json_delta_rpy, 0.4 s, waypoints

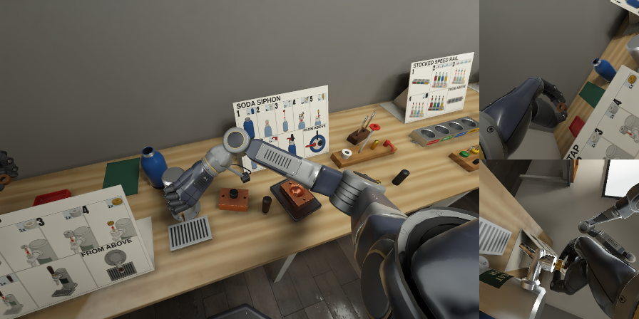R 453 62 223, 40 72 -57, -87 49 0, 12, tips 17 27 108, 17 64 109, 6 43 74, -10 40 66, -21 39 60. L 492 363 378, 32 12 -94, -89 39 -25, 14, tips 15 -31 124, 24 -60 125, 6 -60 125, -10 -43 56, -22 -42 51. Base. Head -17 49. Camera 107 -23 726, 63 -20 -75, -30 -95 0

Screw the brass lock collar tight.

{"right": {"position": {"x": 1.9, "y": 1.1, "z": -2.0}, "rotation": {"roll": -0.1, "pitch": 0.2, "yaw": -0.6}, "grip": 0.00, "thumb": {"thumb_x": 3.1, "thumb_y": 25.4, "thumb_z": -14.8}, "index": {"index_x": 5.9, "index_y": -24.3, "index_z": -17.8}, "middle": {"middle_x": 0.0, "middle_y": 0.4, "middle_z": -4.9}, "ring": {"ring_x": 0.0, "ring_y": -0.1, "ring_z": -4.2}, "little": {"little_x": 0.8, "little_y": 0.1, "little_z": -4.2}}, "left": {"position": {"x": 0.8, "y": 0.8, "z": -0.6}, "rotation": {"roll": -0.1, "pitch": 0.1, "yaw": 0.0}, "grip": 0.00, "thumb": {"thumb_x": 1.0, "thumb_y": -10.9, "thumb_z": -2.9}, "index": {"index_x": -1.2, "index_y": 6.5, "index_z": -2.1}, "middle": {"middle_x": -0.3, "middle_y": 4.5, "middle_z": -1.6}, "ring": {"ring_x": -0.2, "ring_y": -0.3, "ring_z": -0.3}, "little": {"little_x": 0.7, "little_y": 0.8, "little_z": 0.7}}, "base": {"forward": 0.3, "left": 0.0, "turn_left": 0.0}, "head": {"pan": 0.1, "tilt": -0.1}}
